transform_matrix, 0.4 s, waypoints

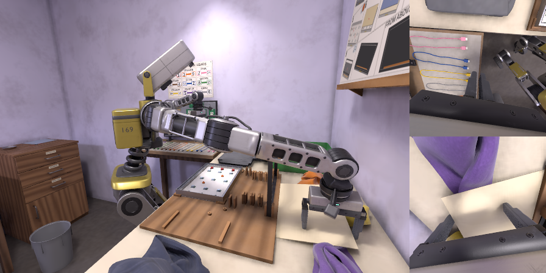R 448 -611 28, 14 16 -98, -75 66 0, 110. L 350 270 194, 0 1 -100, -78 -63 0, 7. Base. Camera -22 -971 401, 31 93 -20, 95 -32 -4
right matrix: -0.648 -0.749 0.138 0.448 -0.732 0.663 0.159 -0.611 -0.210 0.002 -0.978 0.028; gripper: 0.110
left matrix: 0.632 -0.775 -0.002 0.350 -0.775 -0.632 0.006 0.270 -0.006 -0.002 -1.000 0.194; gripper: 0.007
base: 0.000 0.000 0.000

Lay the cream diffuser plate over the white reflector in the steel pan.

right matrix: -0.647 -0.751 0.128 0.449 -0.733 0.660 0.166 -0.612 -0.209 0.014 -0.978 0.028
left matrix: 0.632 -0.775 -0.001 0.350 -0.775 -0.632 0.005 0.270 -0.005 -0.002 -1.000 0.194; gripper: 0.009
